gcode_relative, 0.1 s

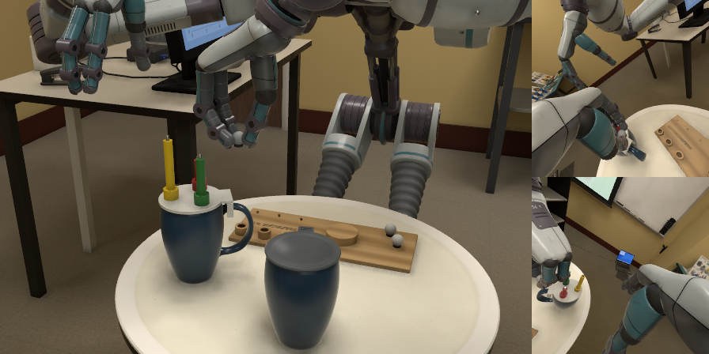R 646 -253 280, 0 0 -100, 100 0 0, 119, tips 21 -13 152, 30 130 154, 6 130 155. L 655 -53 213, 0 1 -100, 4 100 1, 8, tips 22 -43 152, 34 -73 154, 9 -68 154. Camera 1346 269 474, -85 -35 -40, -38 93 1

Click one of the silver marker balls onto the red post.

T1 G91 G1 X0.1 Y0.0 Z0.0
T2 G91 G1 X5.7 Y-12.1 Z1.9 A0.0 B0.0 C0.0 S0.0
